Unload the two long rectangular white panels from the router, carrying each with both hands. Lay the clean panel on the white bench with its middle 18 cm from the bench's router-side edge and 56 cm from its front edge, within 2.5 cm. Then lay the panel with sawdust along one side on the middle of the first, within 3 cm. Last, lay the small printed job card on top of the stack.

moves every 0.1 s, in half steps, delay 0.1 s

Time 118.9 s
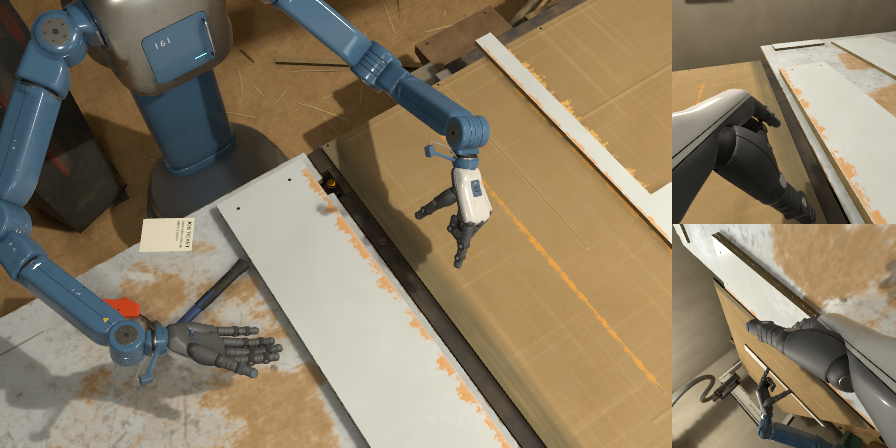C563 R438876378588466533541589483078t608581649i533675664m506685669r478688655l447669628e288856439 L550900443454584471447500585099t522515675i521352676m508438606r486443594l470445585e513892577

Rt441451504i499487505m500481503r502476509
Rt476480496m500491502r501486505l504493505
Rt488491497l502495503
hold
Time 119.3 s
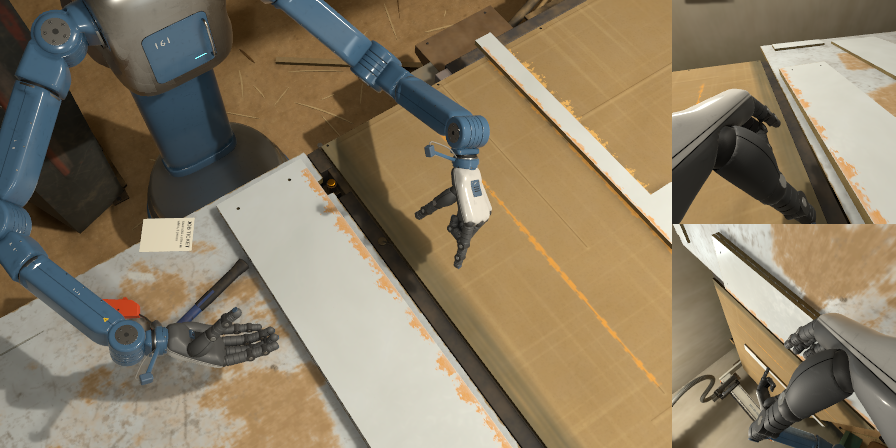C563 R438876378588466533541589483136t527489677i530649676m506651678r482651672l459648645e288856439 L550900443454584471447500585099t522515675i521352676m508438606r486443594l470445585e513892577

hold
hold
hold
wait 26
R458504522503498510500t500510502i500492502m500497500r500497500l500496502
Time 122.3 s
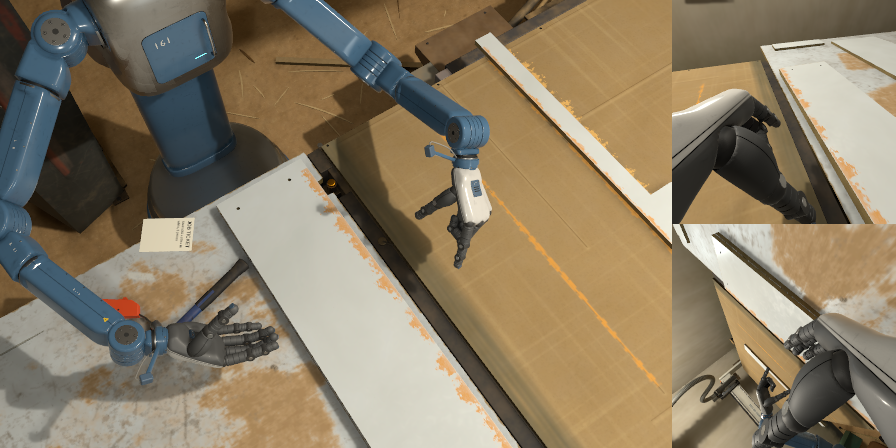C563 R438876378588466533541589483136t521484675i530648677m506650678r482650673l461642648e288856439 L550900443454584471447500585099t522515675i521352676m508438606r486443594l470445585e513892577

R415510540506494517500t500513502i500489502m500493500r500493500l500493503
R386514550507492523500t500514501i500487501m500490500r500490500l500492504
R390514553507490523500t500511500i500489500m500489500r500490500l499493503
R394516551507490523500t500511500i500490500m500490500r500490500l499494502 L499498503
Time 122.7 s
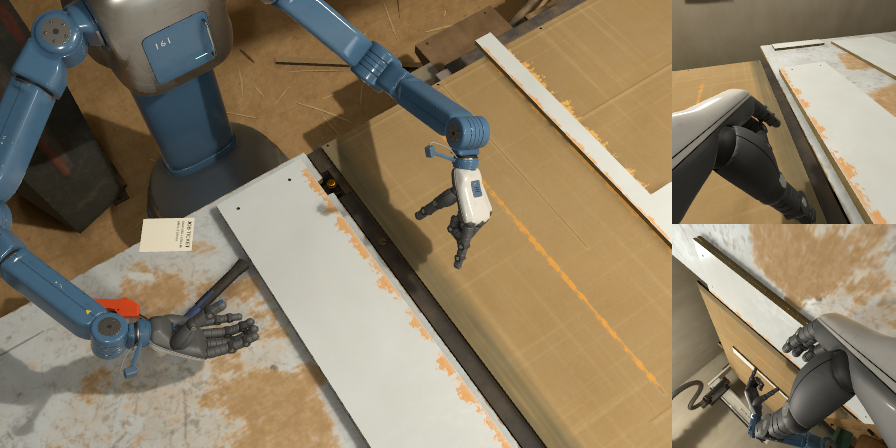C563 R425879384590473534533594487122t521497677i530637679m506643678r482643673l462632653e275851442 L550900443454584471447500585099t522515675i521352676m508438606r486443594l470445585e513892577

R396516552507490523500t500511500i500490500m500490500r500490500l500491502e434462525
R394516553507488523500t500511500i500490500m499490500r500489500l500490501e436460528
R394516553507488523500t500511500i500490500m499489500r500489500l500490500e442462528
R394516551509488523500t500511500i500490500m500489500r500489500l500490500
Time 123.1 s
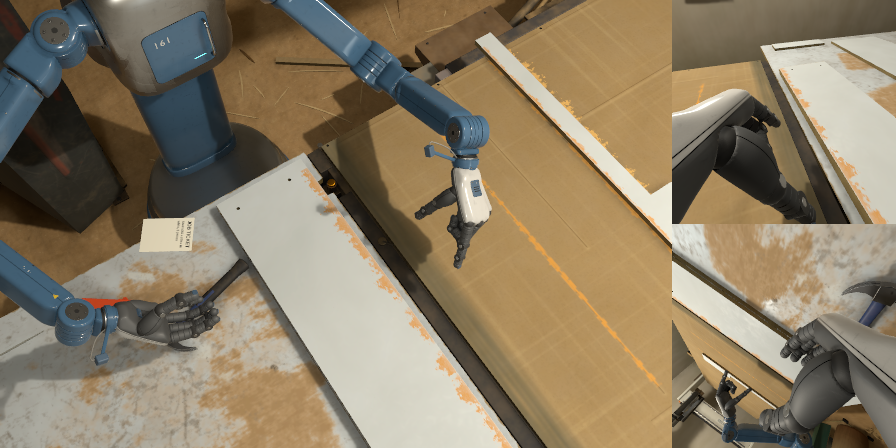C563 R404883394592486537517598493095t521510677i530623678m506629678r482630673l461622655e258842449 L550900443454584471447500585099t522515675i521352676m508438606r486443594l470445585e513892577

R394514551509488523500t500510500i500489500m500489500r500490500l500490500
R394516553507488523500t500509500i500489500m500489500r500490500l500490500
R394516553507488523500t500509500i500489500m500489500r500489500l500490500 L502498504
R396516552507488523500t500509500i500489500m500489500r500489500l500490500
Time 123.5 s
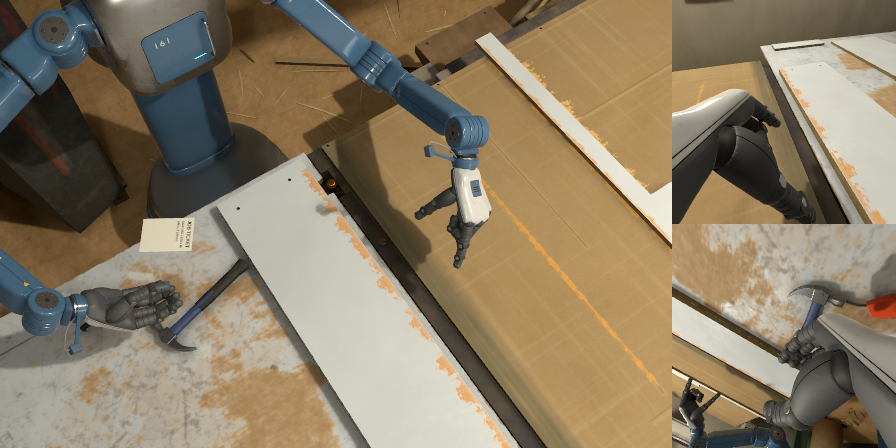C563 R382887404591499542502600500068t521523677i530610678m506615678r482616673l461609655e245835457 L550900443454584471447500585099t522515675i521352676m508438606r486443594l470445585e513892577

R396516552509490523500t500509500i500489500m500489500r500489500l500490500
R399516553509490523500t500509500i500494500m500489500r500489500l500496500
R402518555509490523500t500509500i500494500m500489500r500489500l500497500
R410522558507490519500t500503500i500496500m500494500r500494500
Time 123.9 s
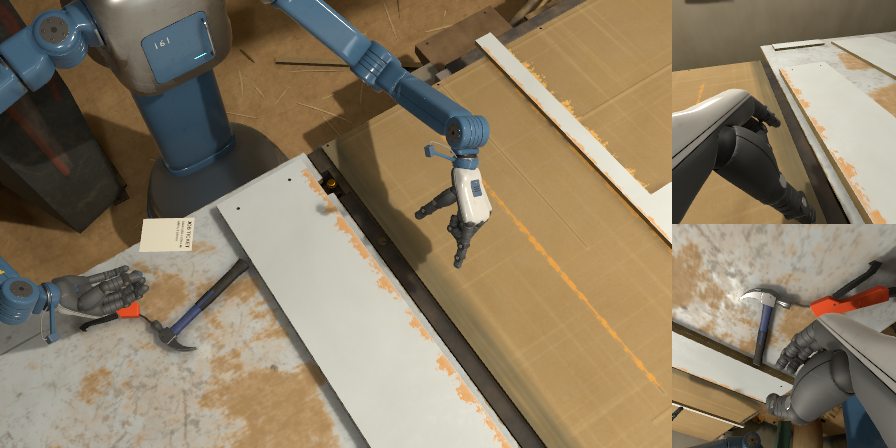C563 R359892415587511548484599506041t521536677i530596678m506599678r482600673l461597655e233829468 L550900443454584471447500585099t522515675i521352676m508438606r486443594l470445585e513892577

R417528564503492512500t500503500m500495500r500495500
R425532567502496504500t500503499i500497499m500498499
R432534572500500496500t501510498i500494499m500496499
R439536576501502493500t500499500i500499500m500499500
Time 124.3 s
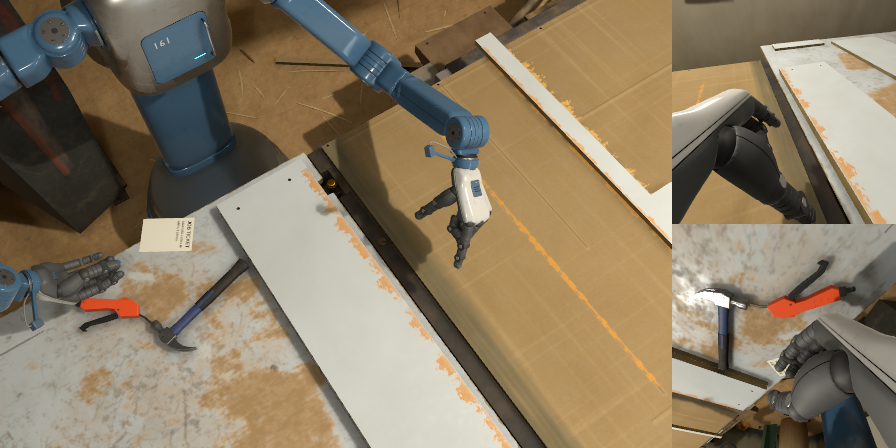C563 R344897426585516550477597508032t521540677i530592678m506593678r482594673l461596655e226825476 L550900443454584471447500585099t522515675i521352676m508438606r486443594l470445585e513892577

R440538575500502491500t500504500i500498500m500498500
R443538576501502493500t499496501i500503500m500501500
R445538575499504494500e470476552
R445536575499504494500e472480553
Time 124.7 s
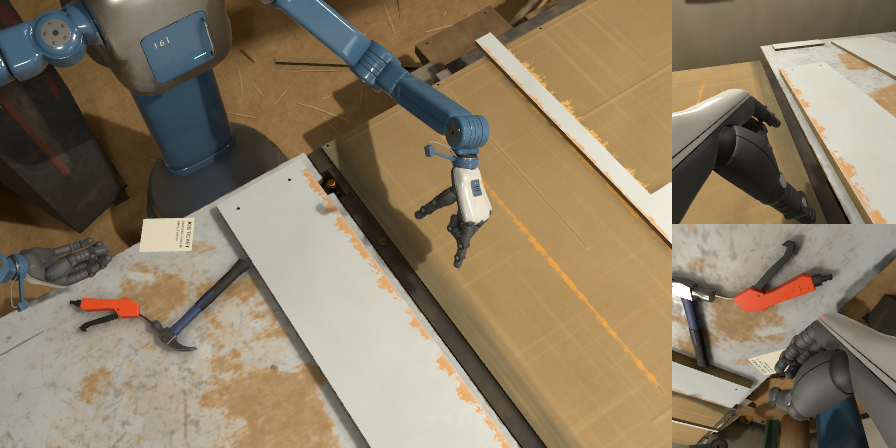C563 R331906443587510548484598509027t522543676i530590678m506592678r482593673l461596655e216817491 L550900443454584471447500585099t522515675i521352676m508438606r486443594l470445585e513892577

R442536574498502492500t500499500
R443538576500502491500
R449536569501504493500
R467522547
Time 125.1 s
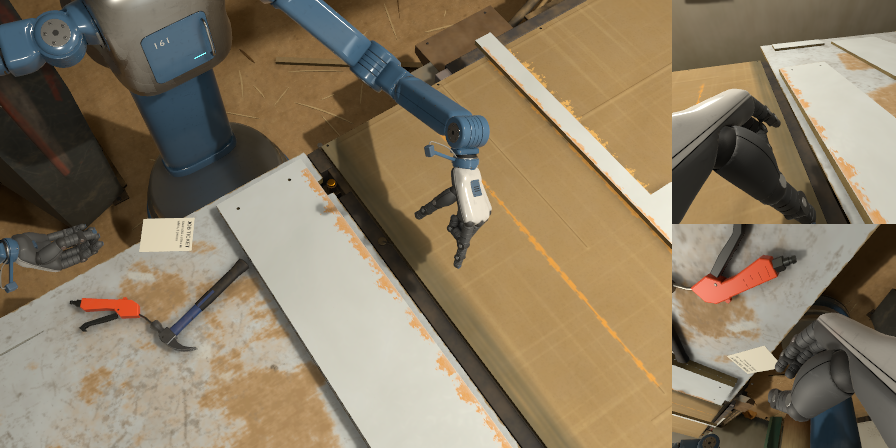C563 R319914457589504546491599508030t521541676i530592678m506592678r482593673l461596655e212812501 L550900443454584471447500585099t522515675i521352676m508438606r486443594l470445585e513892577

R487506519
hold
hold
hold
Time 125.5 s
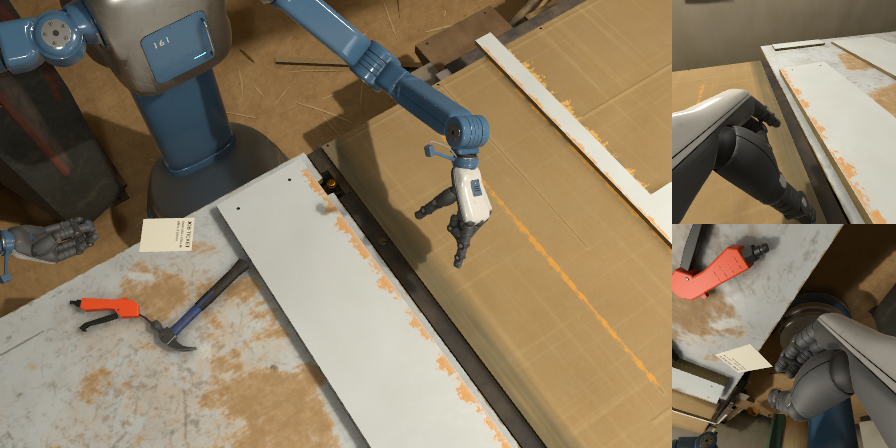C563 R317916461589503545492599509030t521541676i530592678m506592678r482593673l461596655e211811502 L550900443454584471447500585099t522515675i521352676m508438606r486443594l470445585e513892577

hold
hold
R501500502
L501498502
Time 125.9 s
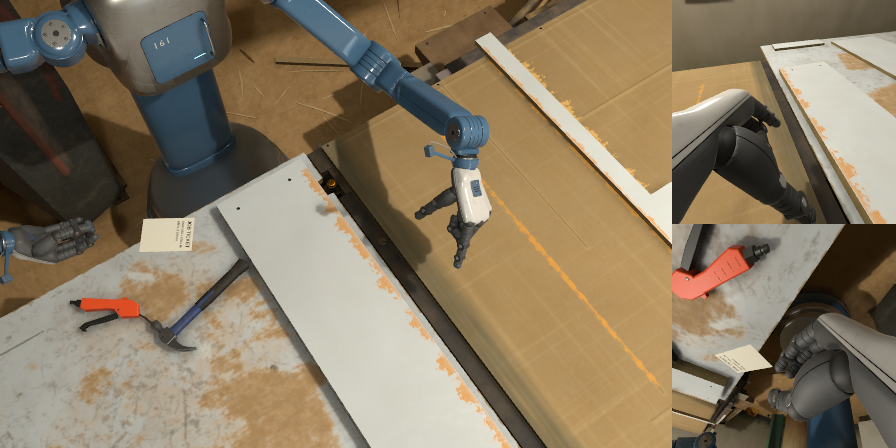C563 R317916461589504545491599509030t521541676i530592678m506592678r482593673l461596655e211811502 L550900443454584471447500585099t522515675i521352676m508438606r486443594l470445585e513892577

hold
hold
hold
hold
R517522512
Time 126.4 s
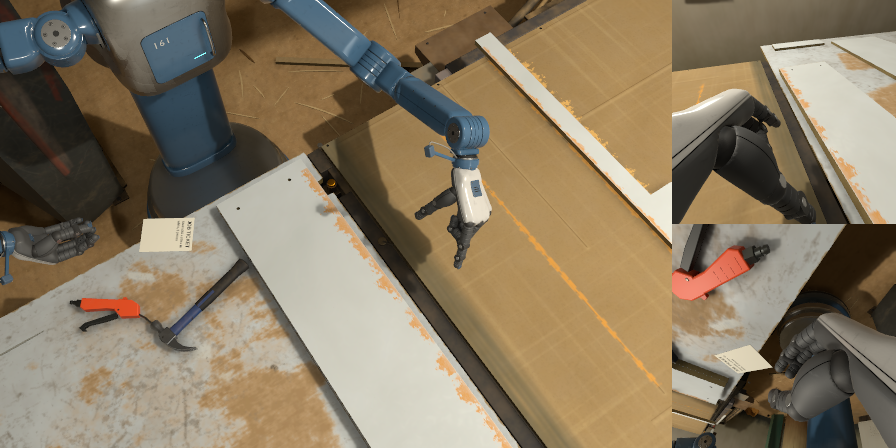C563 R317916461589504545491599509030t521541676i530592678m506592678r482593673l461596655e211812502 L550900443454584471447500585099t522515675i521352676m508438606r486443594l470445585e513892576

R531548523
R541564529
R539564526
R537562527498500501500 L500498504
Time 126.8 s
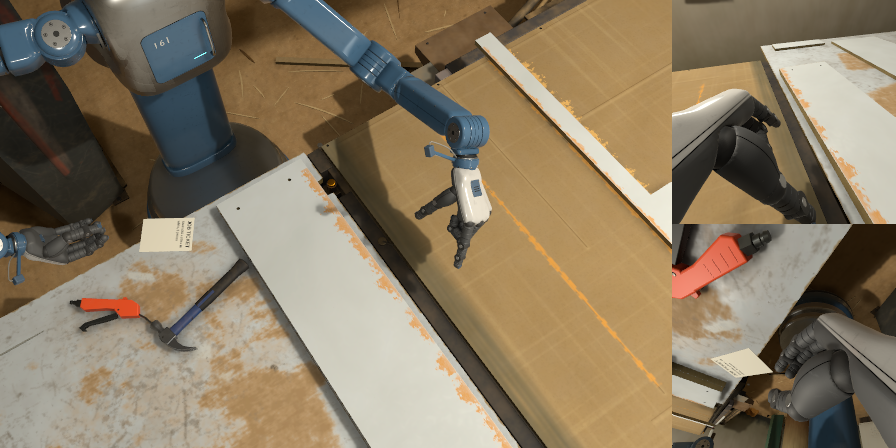C563 R322924464589503545492599509030t521541676i530592678m506592678r482593673l461596655e213815496 L550900443454584471447500585099t522515675i521352676m508438606r486443594l470445585e513892576

R538560528
R537554527
R539546526
R539532526 L501498502
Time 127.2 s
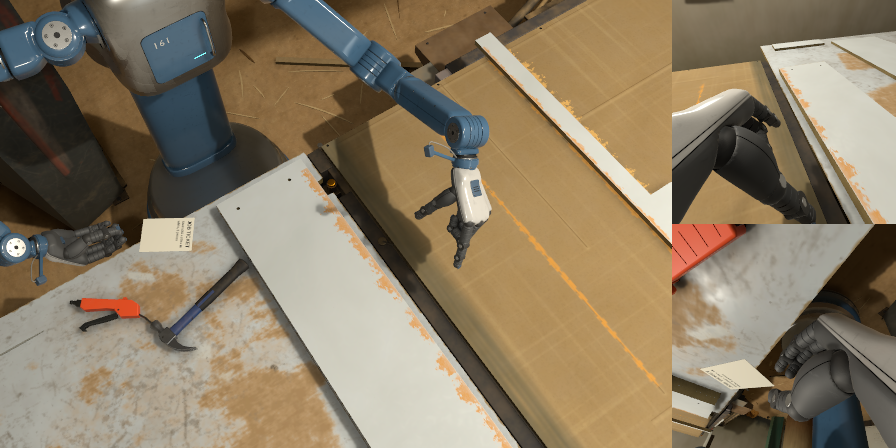C563 R329937469589503546493599508030t521541676i530592678m506592678r482593673l461596655e218822488 L550900443454584471447500585099t522515675i521352676m508438606r486443594l470445585e513892577

R543520526
R542510527
R542502524
R542498524
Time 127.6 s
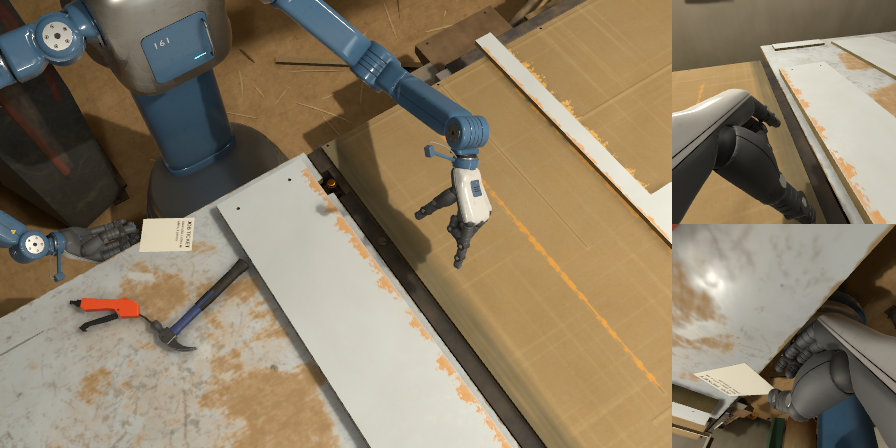C563 R339942474589503546492599508030t521541676i530592678m506592678r482593673l461596655e221827483 L550900443454584471447500585099t522515675i521352676m508438606r486443594l470445585e513892577

R544496523
R545496525
R542496522
R526498517
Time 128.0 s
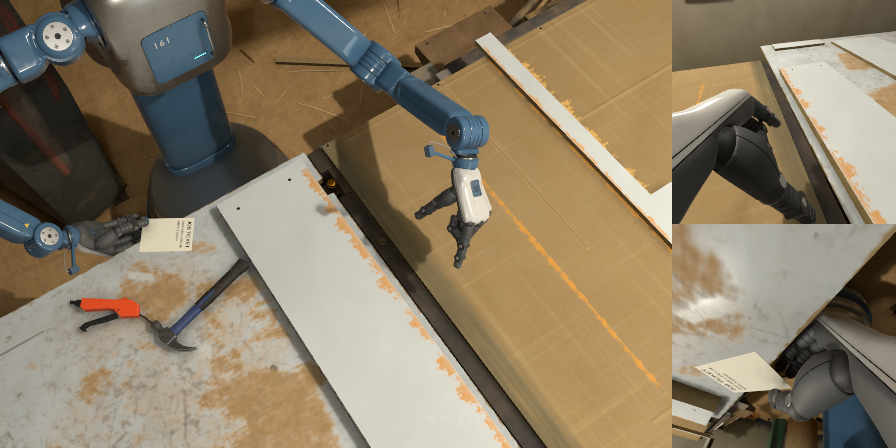C563 R346942478589504545492599508030t521541676i530592678m506592678r482593673l461596655e223829480 L550900443454584471447500585099t522515675i521352676m508438606r486443594l470445585e513892577

hold
hold
R499498503
hold
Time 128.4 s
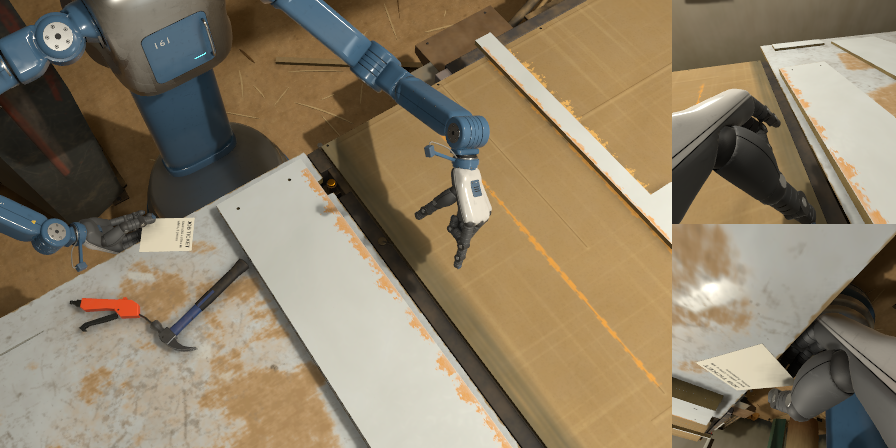C563 R350942480589504545491599508030t521541676i530592678m506592678r482593673l461596655e223830479 L550900443454584471447500585099t522515675i521352676m508438606r486443594l470445585e513892577

Rt500502500i500499500m500498500r500497500l500497500
Rt500504500i500496500m500496500r500494500l500494500
Rt500504500m500496500r500494500
Rt500504500i500496500m500496500r500494500l500494500
Rt500504500i500496500m500496500r500494500l500494500
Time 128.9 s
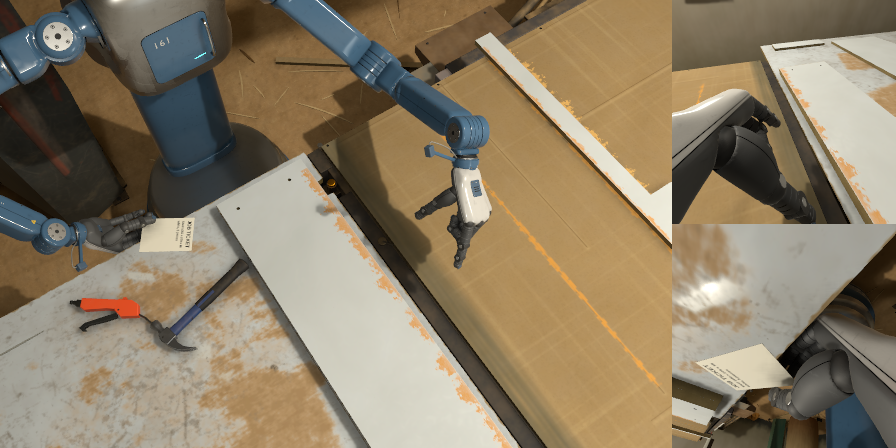C563 R350942480589504546491599508023t521545676i530588678m506588678r482587673l461590655e223830479 L550900443454584471447500585099t522515675i521352676m508438606r486443594l470445585e513892577

Ri500496500m500496500r500494500l500494500
Rt500504500i500496500m500495500r500494499l500494500
Rt500504500i500496500m500495500r500494499l500494500
Rt500504500i500496500m500495500r500494500l500494500
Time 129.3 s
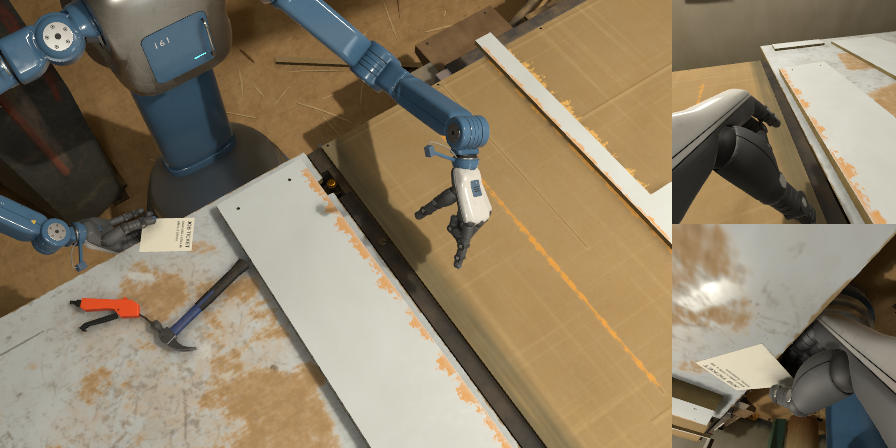C563 R350942480589504546491599508013t522549676i530583678m506583678r482580673l460582655e223830479 L550900443454584471447500585099t522515675i521352676m508438606r486443594l470445585e513892577

Rt500504500i500495500m500495500l501495500
Rt500504500i500495500m500495500r500497500
Rt499504500i500495500m500495500
Rt499504500i500495500m500496500
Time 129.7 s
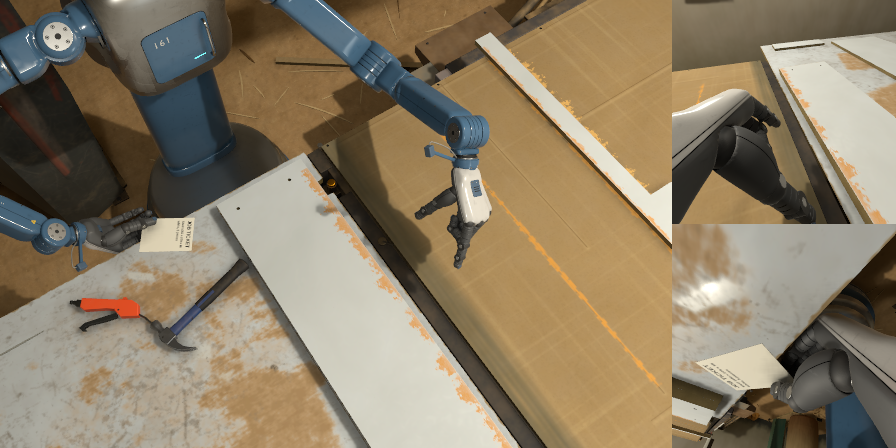C563 R350942480589504545491599508003t522553676i530578678m506577678r482575673l461577656e223830479 L550900443454584471447500585099t522515675i521352676m508438606r486443594l470445585e513892577

Rt500501500i500499500m500500499r500498500l500499500
Rt501505498i500499499m500499499l500498500
Rt501509496i499498498r500498500
Rt501510496i499496498m500497498
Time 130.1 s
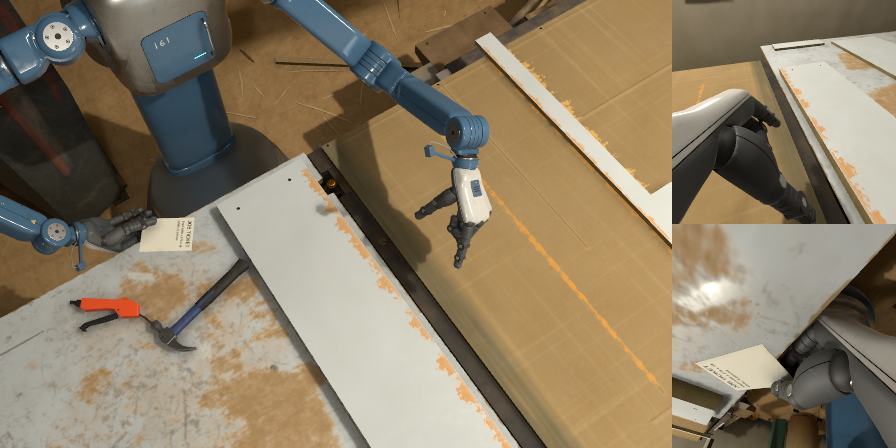C563 R350942480589504545491599508000t521555677i530575678m505576678r482573673l461576656e223830479 L550900443454584471447500585099t522515675i521352676m508438606r486443594l470445585e513892577

Rt501509497m501496498
hold
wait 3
R500500500
hold
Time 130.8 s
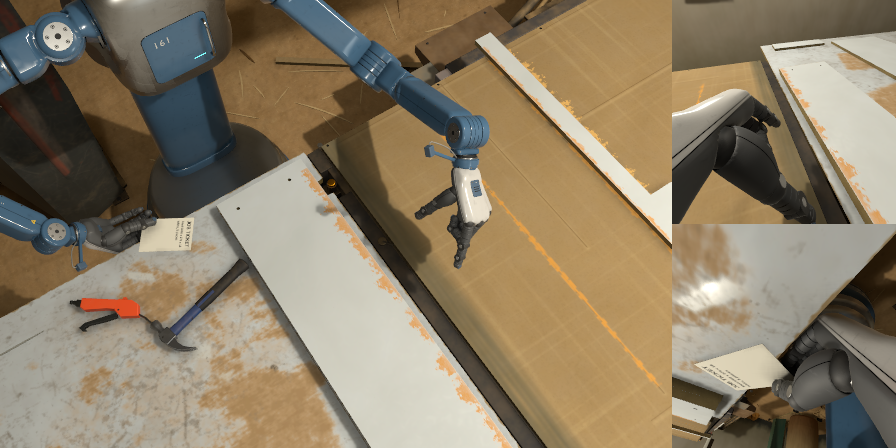C563 R350942480589504546491599508000t522557676i529574677m506577678r482572673l461574655e223830479 L550900443454584471447500585099t522515675i521352676m508438606r486443594l470445585e513892577

hold
hold
R496474500
R490450498
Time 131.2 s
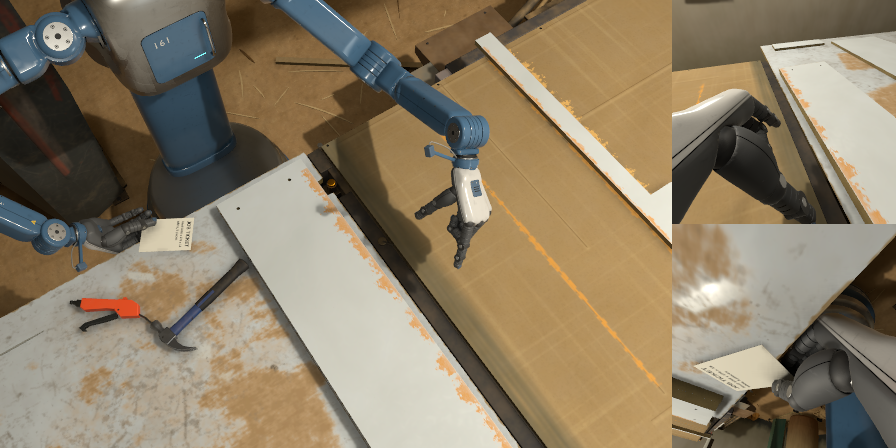C563 R350942480589504546491599508000t522557676i529574677m506577678r482572673l461575655e223829480 L550900443454584471447500585099t522515675i521352676m508438606r486443594l470445585e513892577

R488436499
R490436498
R497438493
R502440481
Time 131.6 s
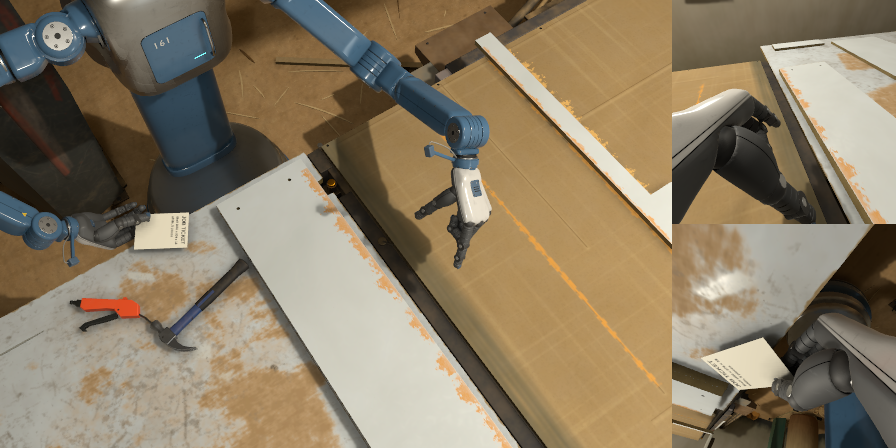C563 R347930479589505545491599508000t522557675i529575677m506575677r482572673l461574655e218822486 L550900443454584471447500585099t522515675i521352676m508438606r486443594l470445585e513892577

R513446467500502500500
R524450453497504504500
R538456435496504506500
R549460421496504506500
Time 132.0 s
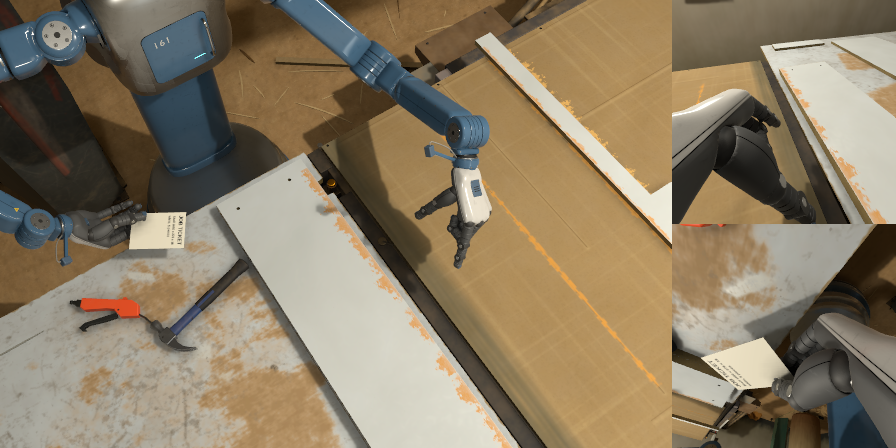C563 R350921472590506544489599508000t522557675i529575677m506575677r482572673l461574655e218820488 L550900443454584471447500585099t522515675i521352676m508438606r486443594l470445585e513892577

R554464414496506506500
R556464413496508506500
R554462414495508507500
R554462414494506505500
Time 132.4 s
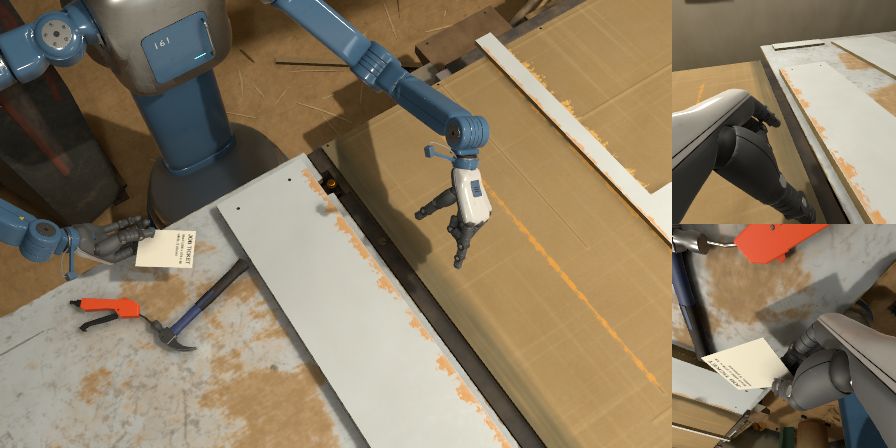C563 R361913453591513540483598505000t522557675i529575677m506575677r482572673l461574655e224826478 L550900443454584471447500585099t522515675i521352676m508438606r486443594l470445585e513892577

R554462414495506507500e544520444
R558464417495508507500e548516442
R568468425495508507500t500507498i500495498e557518438
R577476439496506506500e564522434
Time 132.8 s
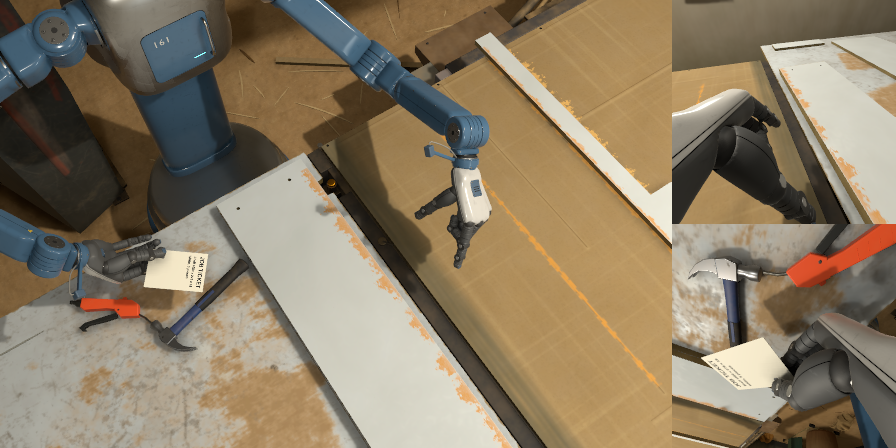C563 R371907437591518536479598503000t522557675i529575677m506575677r482572673l461574655e230829470 L550900443454584471447500585099t522515675i521352676m508438606r486443594l470445585e513892577

R595482457496506506500 L501496502500500500500
R608486471496506506500
R616492482496504506500
R619492485496504506500
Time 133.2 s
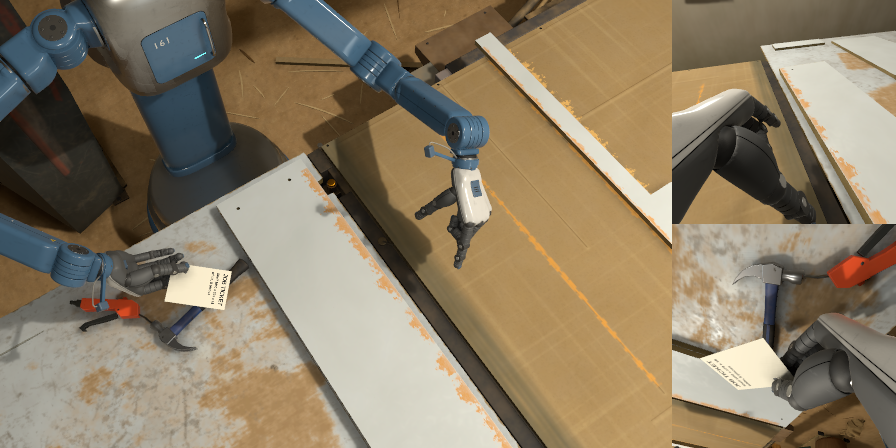C563 R392904425591524533474597501000t522557676i530574677m506575677r482572673l461574655e249834454 L550900443454584471447500585099t522515675i521352676m508438606r486443594l470445585e513892577

R619492485496504506500
R619492485498504505500e611508436
R619494485498504505500
R619494485496506506500
